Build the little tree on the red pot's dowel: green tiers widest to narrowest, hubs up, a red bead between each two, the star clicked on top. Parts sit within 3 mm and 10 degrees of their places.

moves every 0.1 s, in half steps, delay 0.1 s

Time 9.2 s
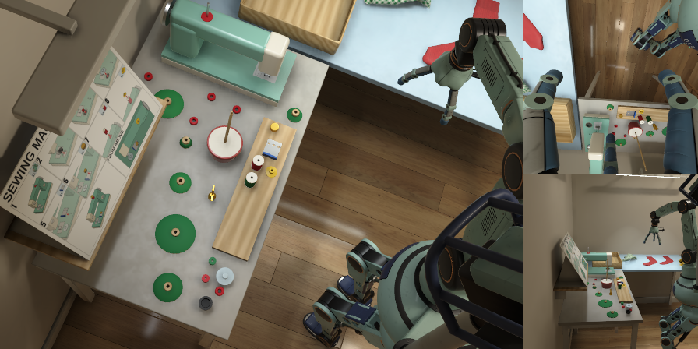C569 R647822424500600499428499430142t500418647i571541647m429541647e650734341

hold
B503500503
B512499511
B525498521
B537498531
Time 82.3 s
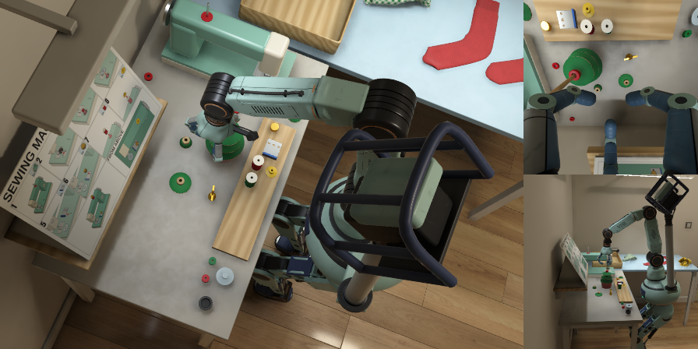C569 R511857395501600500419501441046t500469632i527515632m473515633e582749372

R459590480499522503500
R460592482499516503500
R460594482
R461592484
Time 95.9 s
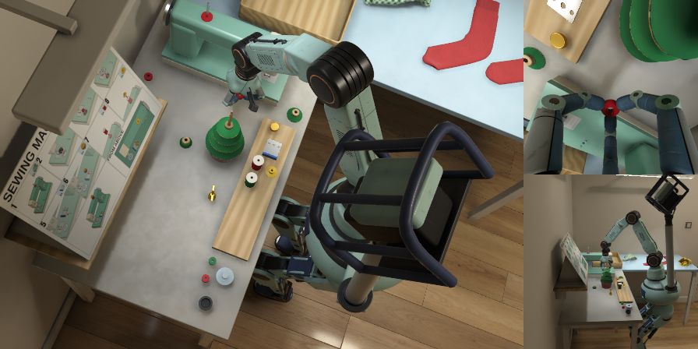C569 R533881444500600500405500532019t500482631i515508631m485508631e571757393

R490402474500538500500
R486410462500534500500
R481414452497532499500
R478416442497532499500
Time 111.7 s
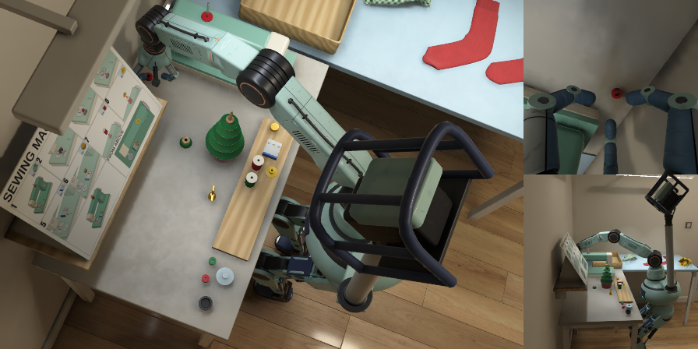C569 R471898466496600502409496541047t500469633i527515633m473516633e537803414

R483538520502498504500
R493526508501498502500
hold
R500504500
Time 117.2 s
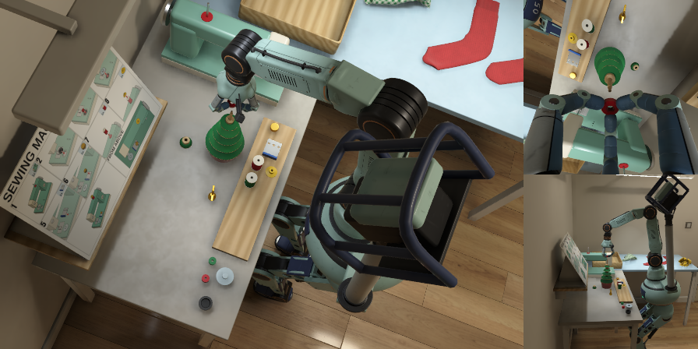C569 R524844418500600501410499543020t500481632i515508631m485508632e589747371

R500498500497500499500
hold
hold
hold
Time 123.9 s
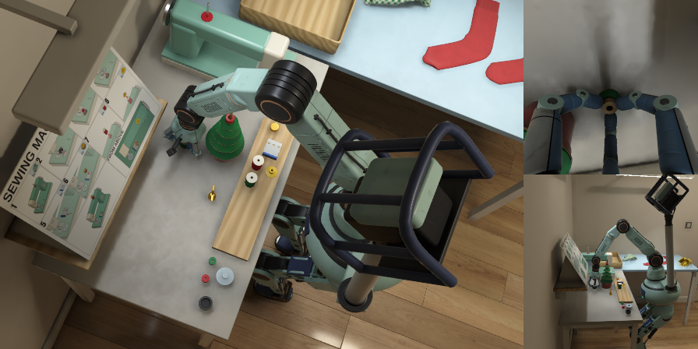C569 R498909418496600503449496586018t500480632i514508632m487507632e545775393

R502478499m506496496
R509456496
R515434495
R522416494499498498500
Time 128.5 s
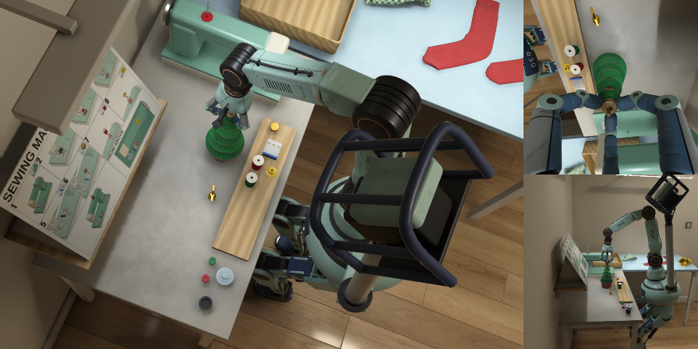C569 R524853415500600500446500584022t500478632i516509631m486508632e587748372

R500464487500502500500t500491502i511506501
R503456470t500495501i508504501m491505501
R503470443498504501500t500500499
R501498420498506501500t500501499
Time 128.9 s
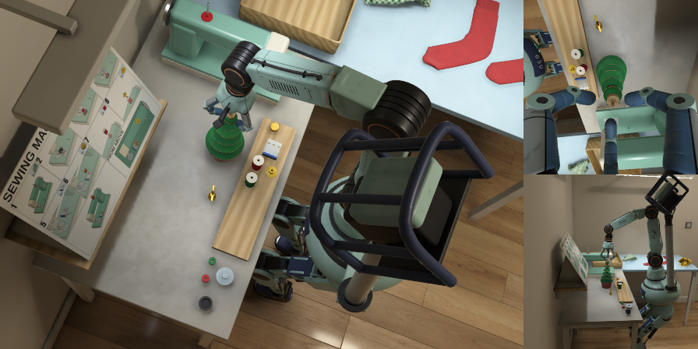C569 R524845410500600500447500585045t500469633i526515632m474515632e591747369

R495536418500506500500
R489564427500508500500
R484584441498508501500
R481594452498508501500
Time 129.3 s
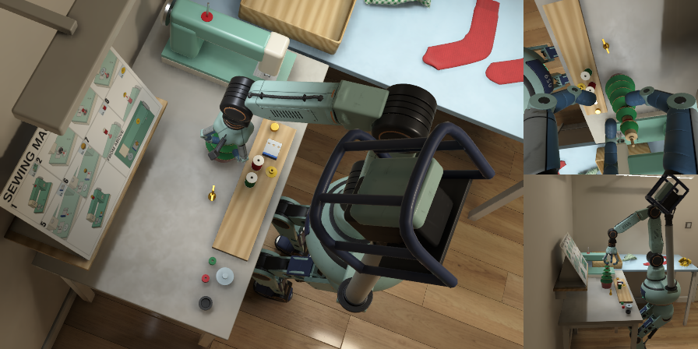C569 R523855394500600501452499588045t500470633i526515632m474515633e594746368

R481600456498508501500
R483598457498508501500
R484594459498508501500
R484592459498506501500
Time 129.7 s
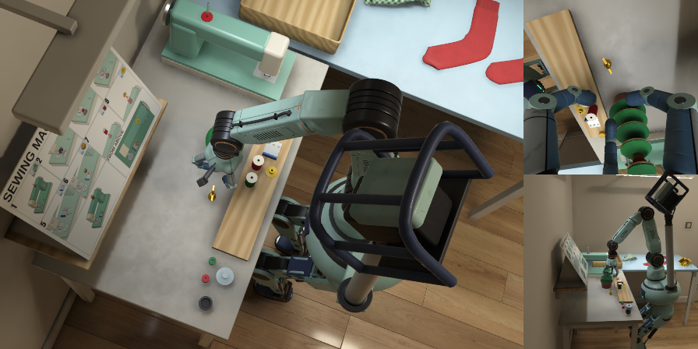C569 R520876384501600501457500590045t500470633i526515632m474515633e581749371

R488582466499504503500
R492566475499504503500
R496544487
R497528495
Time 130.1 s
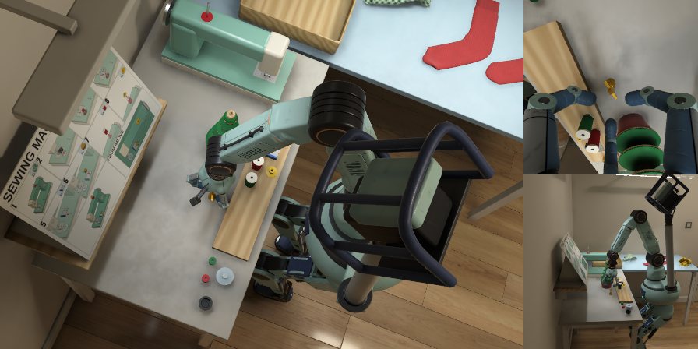C569 R517892377500600500461500592045t500470633i526515632m474515633e566755372

R499514498
hold
hold
hold
hold
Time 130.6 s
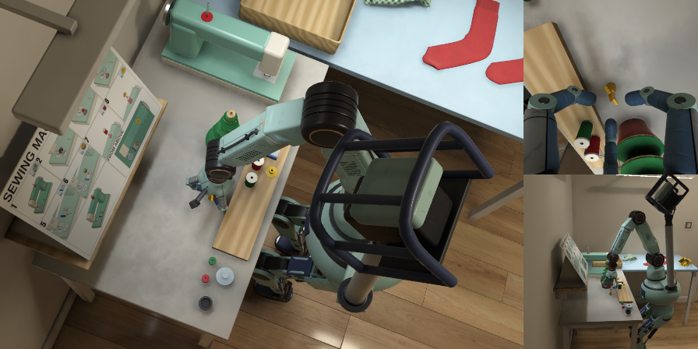C569 R517894377500600500461500592045t500470633i526515632m474515633e562757373

R501506502
R503516505
R501530506
R501542506
R500546504
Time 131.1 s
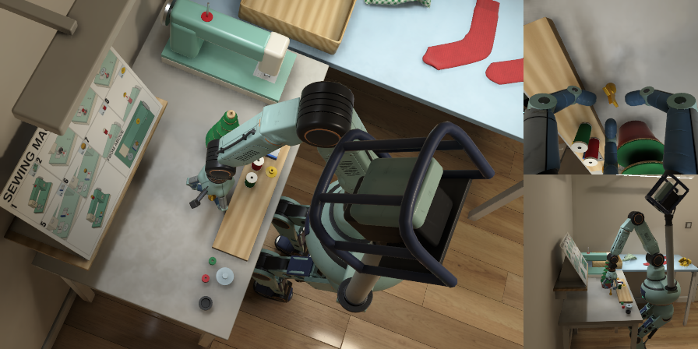C569 R517898378500600500461500592045t500470633i526515632m474515633e559759373

R501544502
R500536500
R500528500
R500518500
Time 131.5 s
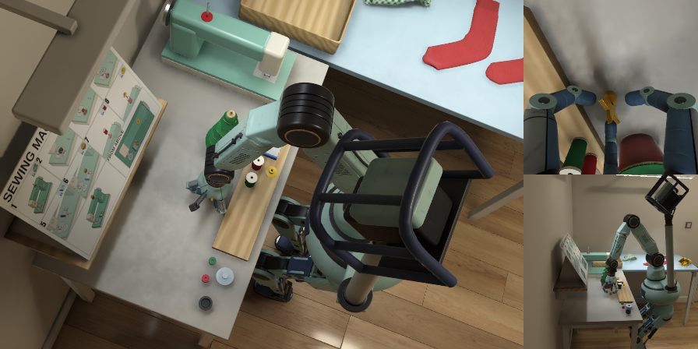C569 R517908378500600500461500592045t500470633i526515632m474515633e550765375

R500512500
hold
hold
hold
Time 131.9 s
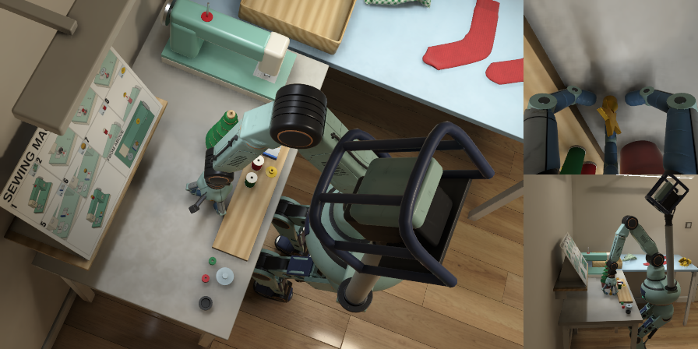C569 R517910378500600500461500592045t500470633i526515632m474515633e549766375

R500504500t500503500i496498500m505497500
R500508500
R500508500t500506500i496498500
R500508500t500505500i496498500m505497500
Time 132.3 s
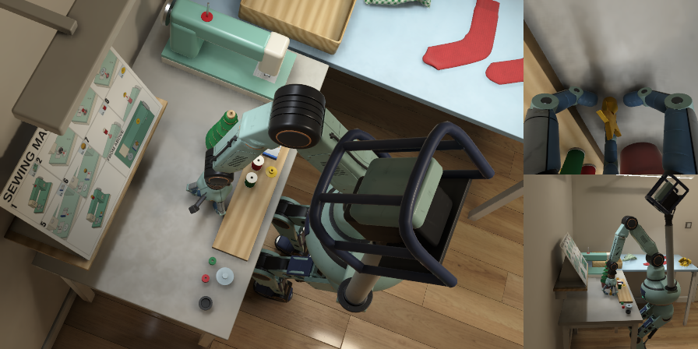C569 R517911378500600500461500592037t500473633i523513632m478513633e548767376

R500508500t500504500i496498500m505497500
R500506500t500503500i496498500
Rt500503500i496498500m505497500
Rt500503500i496498500
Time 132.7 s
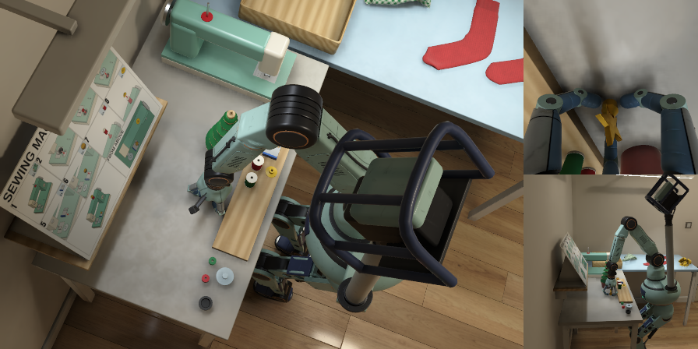C569 R517912378500600500461500592028t500477632i519511632m483510632e547767376

Rt500503500i496497500m504498500
Rt500504500i496497500m504498500
Rt500504500i496497500m504498500
Rt500500499i498499499m502499499
Rt500503498i494497496m506497496
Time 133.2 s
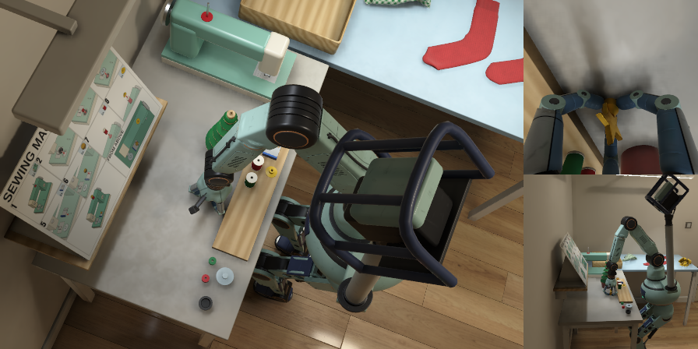C569 R517912378500600500461500592019t500481633i515509633m487508633e547767376

R500502500t500506495i490494492m510494492
R500492500t500508495i489494492m510494492
R501478502i490494493m509495493
R504460507500502500500t500507496
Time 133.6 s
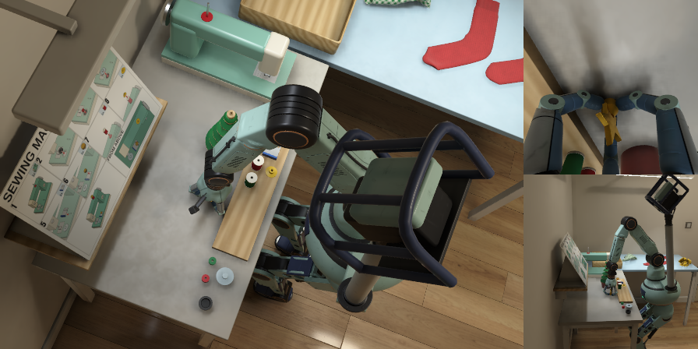C569 R517912378500600500461500592017t500481631i514508632m488507631e548767376

R507444514500506500500
R510424520500508500500
R510412526499508498500
R511408532499510498500
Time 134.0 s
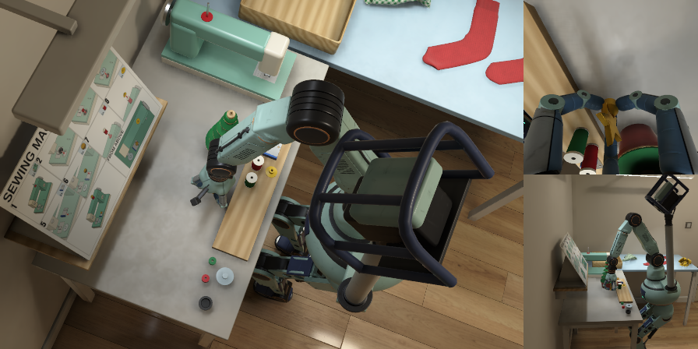C569 R519900381499600500464500593017t500481631i514508632m488507631e559759375

R511410532500510500500
R512408534502510499500
R513410536501512497500
R512410539499512498500
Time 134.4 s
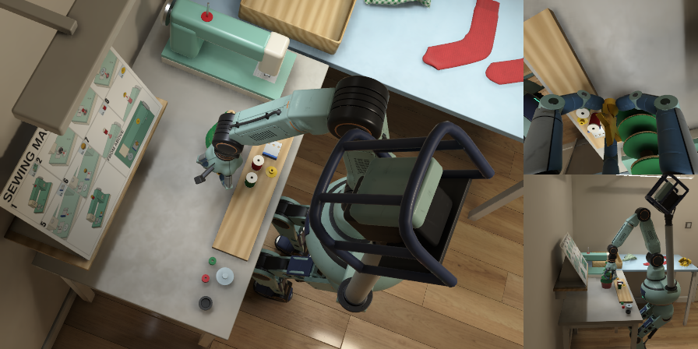C569 R521879388499600500471500596017t500481631i514508632m488507631e577751373

R512412539499510498500
R510412539502510499500
R510412544502512499500
R512420552501510497500
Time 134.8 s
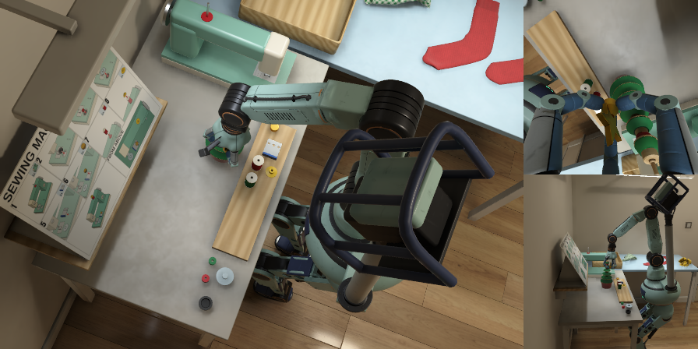C569 R524859396499600500479500598017t500481631i514508632m488507631e590747369

R512428561501508497500
R511452564501506497500
R509472564502504499500
R506492548
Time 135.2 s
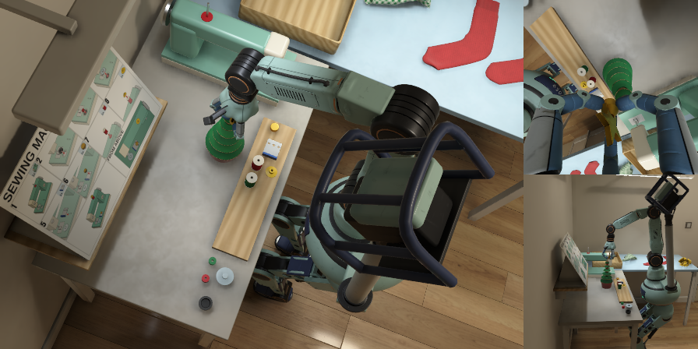C569 R526844409500600500485500599017t500481631i514508632m488507631e594746367

R503502530
R502504513
R500502504
hold
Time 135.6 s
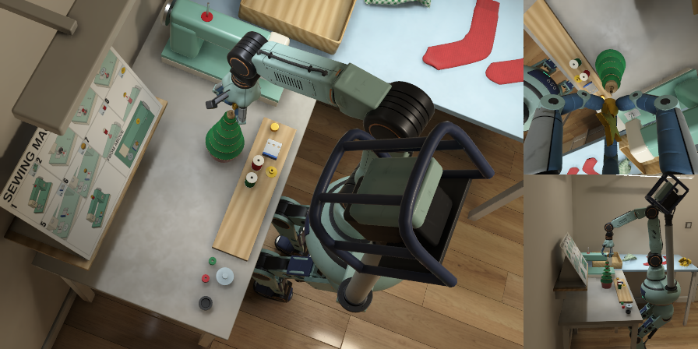C569 R527844416500600500486500599017t500481631i514508632m488507631e592746369

hold
Ri491493493m509494494
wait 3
R497502499
R494506496
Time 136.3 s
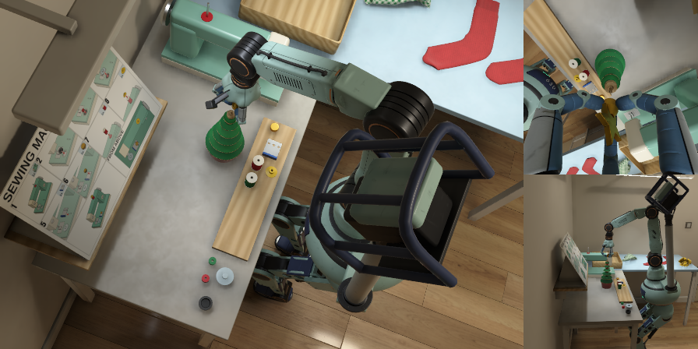C569 R527844416500600500486500599017t500481631i514508632m488507631e592746369

R493508495
R494508496
R494508496
R494508496
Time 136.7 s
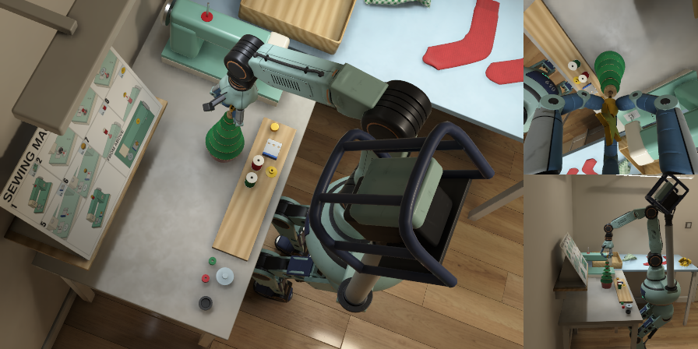C569 R525845415500600500486500599017t500481631i514508632m488507631e591747369

R496508497
R497510499
R499510498
R499510498
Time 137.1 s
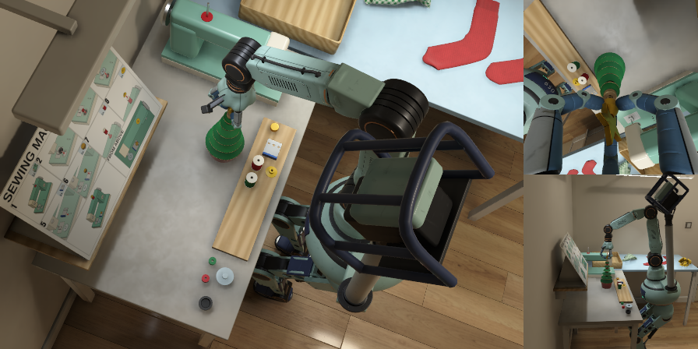C569 R525848415500600500486500599017t500481631i514508632m488507631e590747370

R500510500
R500510500
R500498500
R500496500m507495496
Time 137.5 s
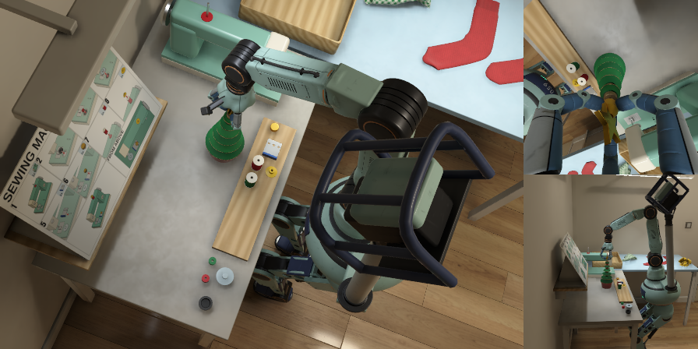C569 R525848415500600500486500599016t500481631i514508631m489506631e589747370

hold
hold
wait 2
Ri492493495
R500502500
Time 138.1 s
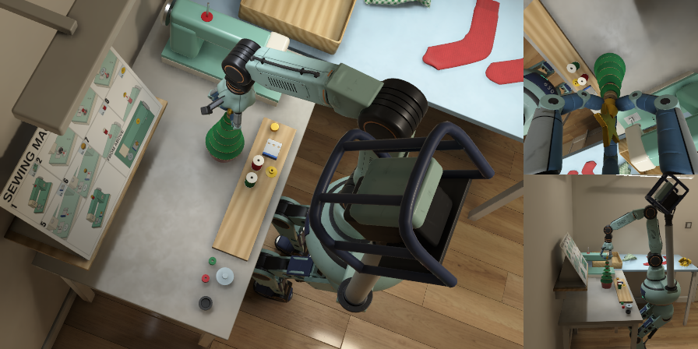C569 R525848415500600500486500599016t500481631i514508631m488506631e589747370

R500504500
R500504500
hold
hold
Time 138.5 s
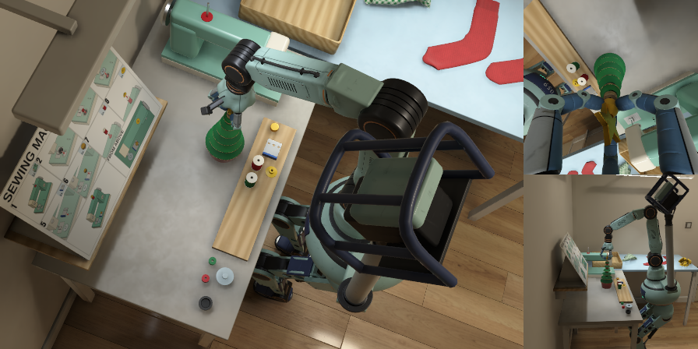C569 R525849415500600500486500599016t500481631i514507631m489506631e589747370

hold
R501500502
hold
R502500499
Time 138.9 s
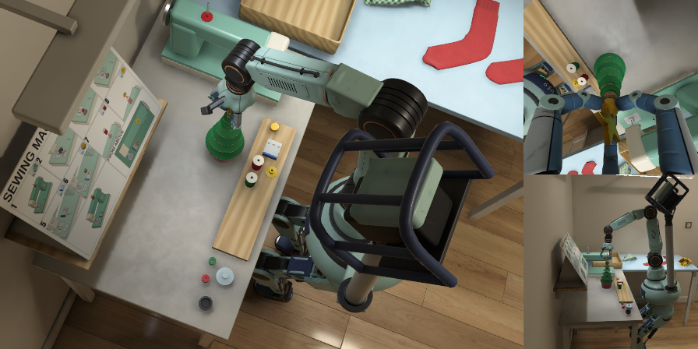C569 R525848415500600500486500599016t500481631i514507631m489506631e589747370

R500498496
hold
R499500498
R500502500
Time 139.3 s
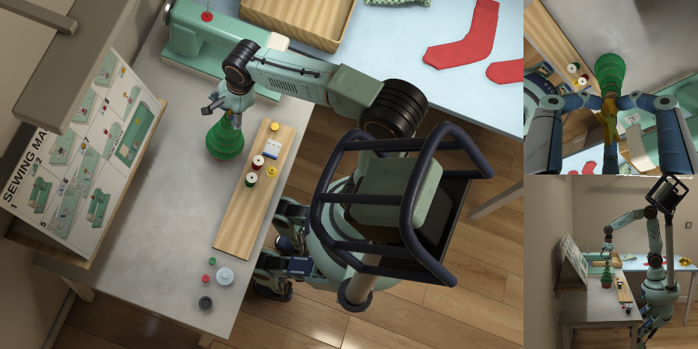C569 R525848414500600500486500599016t500481631i514507631m489506631e590747370

R500504500
R500504500
R498506501
R498504501
R499500503
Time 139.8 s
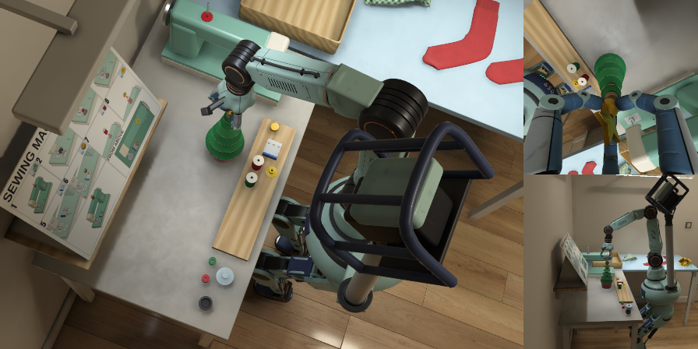C569 R525849414500600500486500599016t500481631i514507631m489506631e589747370

R499500503
R498502501
hold
R500504500
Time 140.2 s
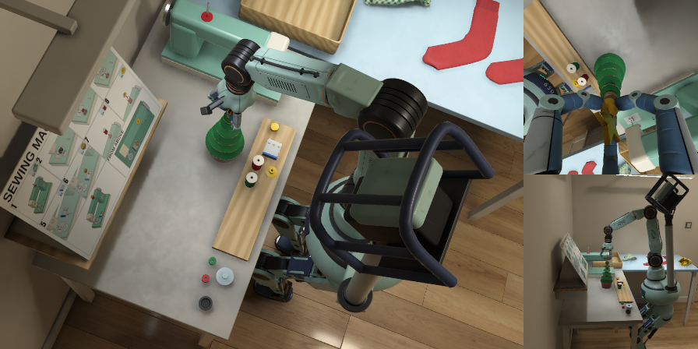C569 R524849415500600500486500599016t500481631i514507631m489506631e589747370

R500506500
R498504501
R499502503
R501502502
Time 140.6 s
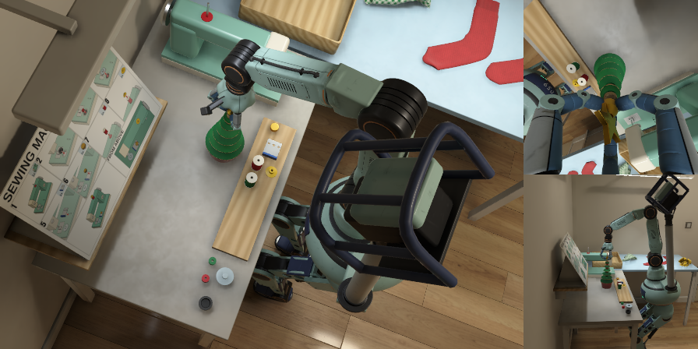C569 R524849415500600500486500599016t500481631i514507631m489506630e589747370

hold
hold
R501504502t500508495i492493494m506495496
hold
hold
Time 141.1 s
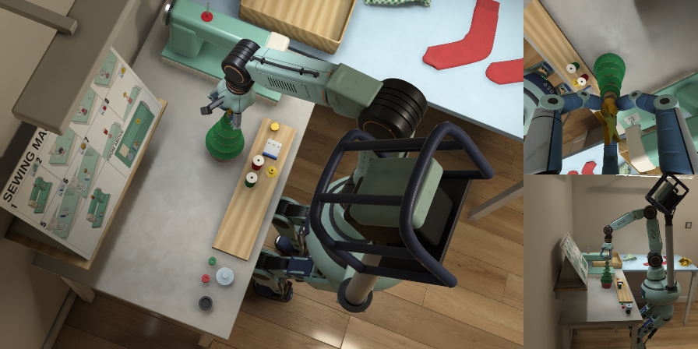C569 R525849415500600500486500599016t500481631i514507631m489506631e589747370

R502500504
R504500503
hold
R501498497
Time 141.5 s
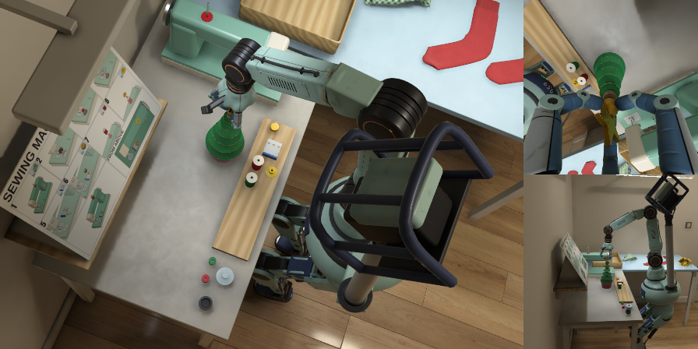C569 R525849415500600500486500599016t500481631i514507631m488506631e589747370

hold
R500500500
R500504500
R500504500
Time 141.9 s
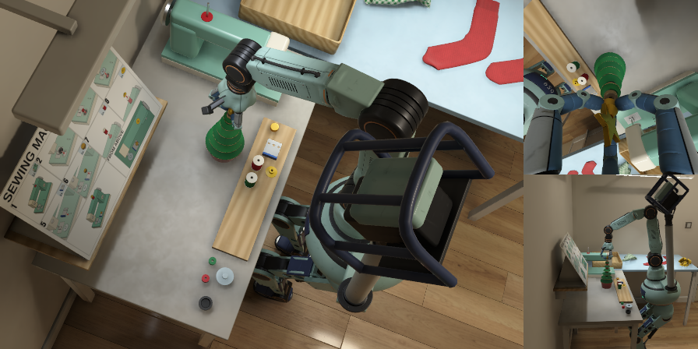C569 R525849415500600500486500599016t500481631i514507631m488506631e590747370

R500504500
R500506500
hold
R499504498
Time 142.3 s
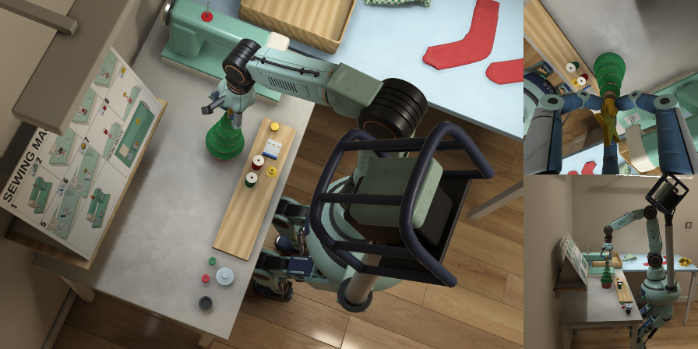C569 R525849415500600500486500599016t500481631i514507631m488506631e589747371

hold
R500504500
hold
R500504500
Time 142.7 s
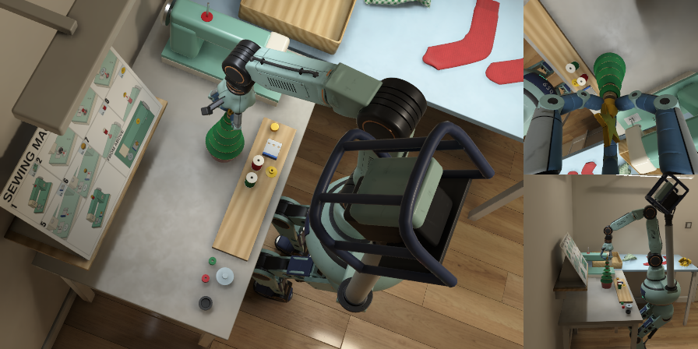C569 R525850415500600500486500599016t500481631i514507631m488506631e589747371

hold
R502504499
R500504500
R500504500
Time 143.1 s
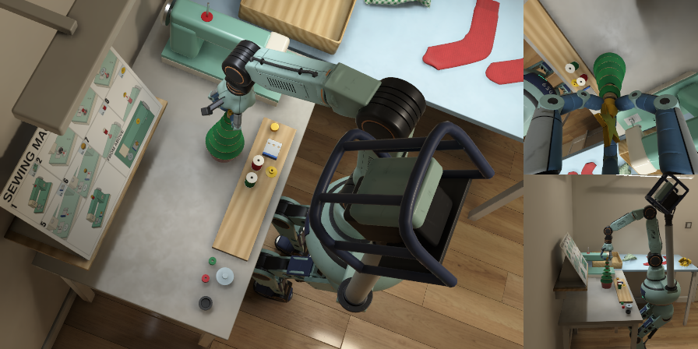C569 R525851415500600500486500599016t500481631i514507631m488506631e589747371

hold
R500504500
hold
R500504500
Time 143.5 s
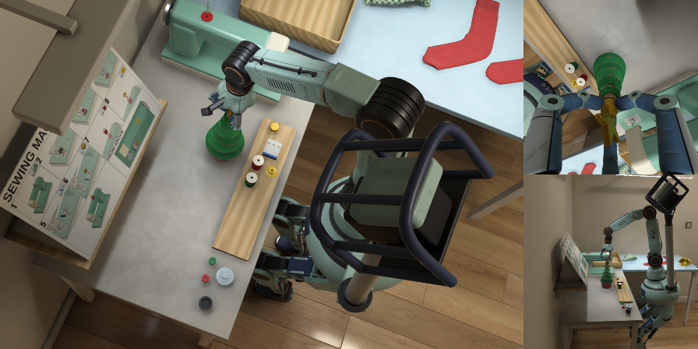C569 R525851415500600500486500599016t500481631i514507631m488506631e588747371

R500506500
R500506500497502499500
hold
R500504500500500500500
hold
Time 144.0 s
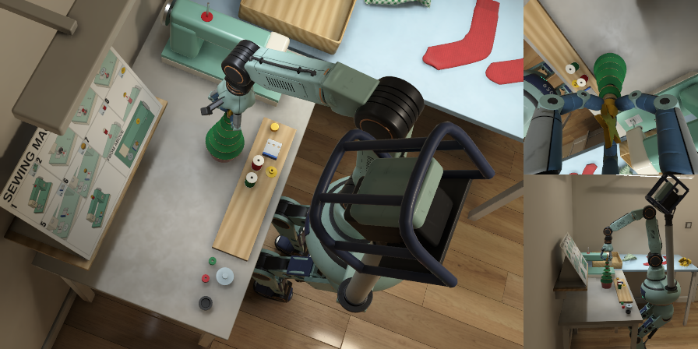C569 R525851415500600499487501599016t500481630i514507631m488506631e588747372

hold
R500500500
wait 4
R500506500t500510494i490491493m508493494
R500512500t500515491i484488487m515489488
R500518500t500516490i483488486m516489487
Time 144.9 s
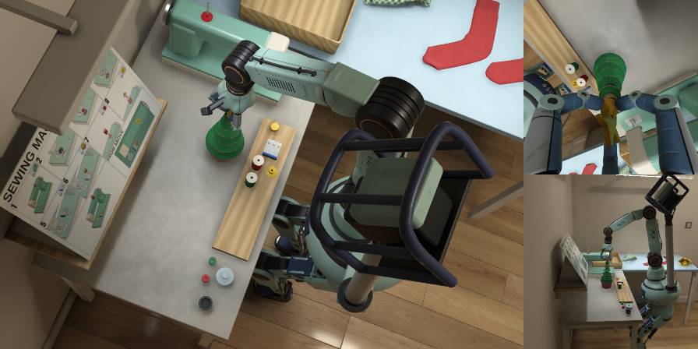C569 R525852415500600500486500599016t500481630i514507631m488506630e588747371

R500522500
R500522500
R500522500t500514493i481490486m517490486
hold
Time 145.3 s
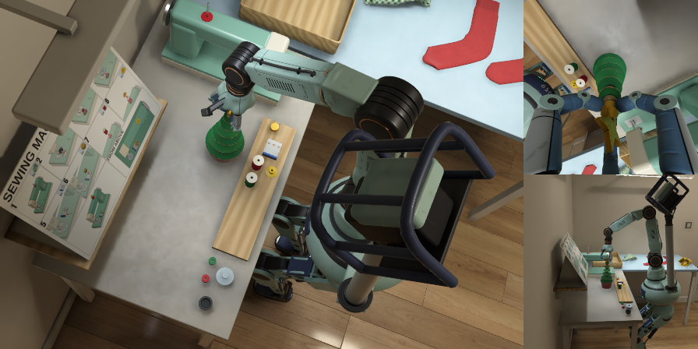C569 R525853415500600500486500599014t500482629i513507629m490506629e588747372

R498518501
R498510501
R500502500
R500496500
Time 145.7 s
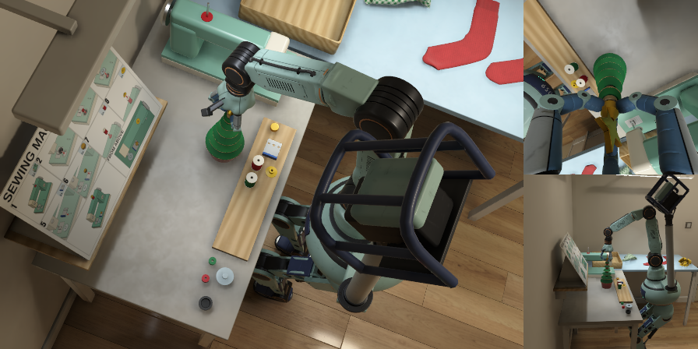C569 R525853415500600499486501599014t500482629i512508629m490506628e587747372

R498494501
R498494501
hold
R500496500
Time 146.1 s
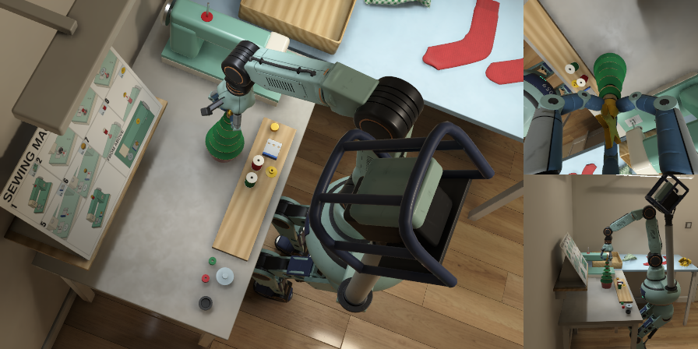C569 R525852415500600499486501599015t500482630i512509630m490506630e588747371

hold
hold
R500500500
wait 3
Rt500509495i488492492m512494492
Rt500502499i497498499m502499499
Rt500498500i501501500m499501500
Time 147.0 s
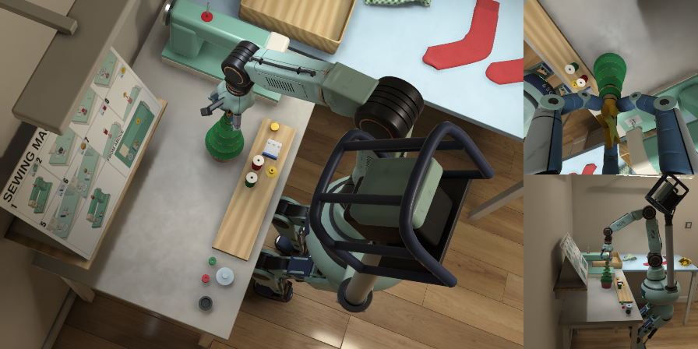C569 R525852415500600500486500599015t500482631i513509631m489506630e588747371

Rt500496500i503502500m497501500
Rt500492501i507504499m491505500
Rt500486502i513507500m484509500
Rt500491501i511506501m487508501
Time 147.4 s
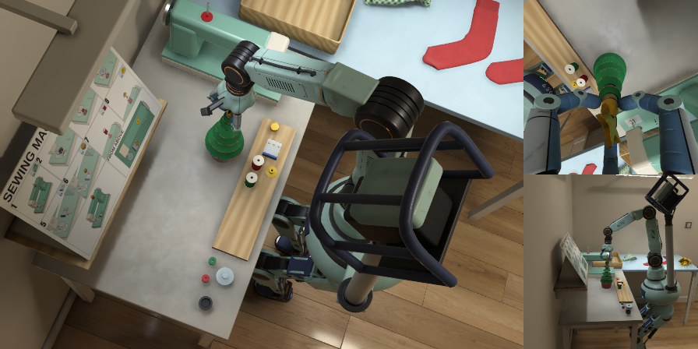C569 R525852415500600500486500599027t500475632i517511631m484509631e588747371

Rt500496501i507503502
R500496500t500501500m498502501
R500484500t500501500
R500466500m500500501
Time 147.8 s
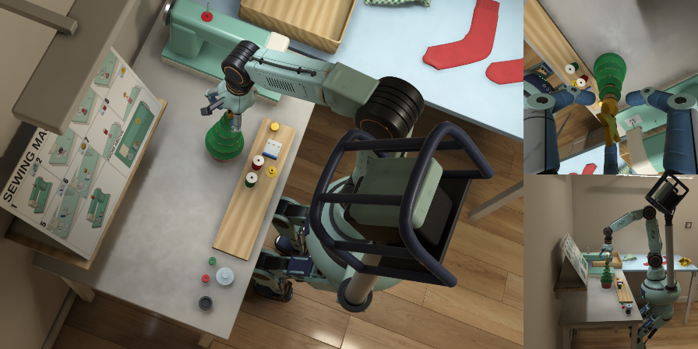C569 R525850415500600500486500599046t500469633i527516633m473516632e588747371

R500446500
R502430499
R502422499
R506426495
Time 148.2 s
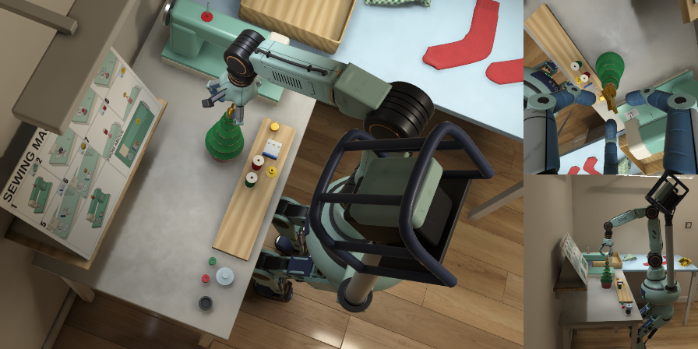C569 R525836415500600500486500599046t500469632i527516633m473516633e593746368

R521446479
R533464466
R540476458
R536484460
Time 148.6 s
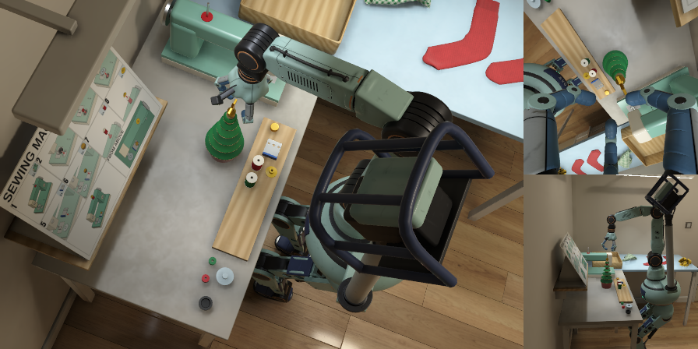C569 R530827410500600500486500599046t500469632i527516633m473516633e600745363

R526490472
R514496484
R505498493
hold
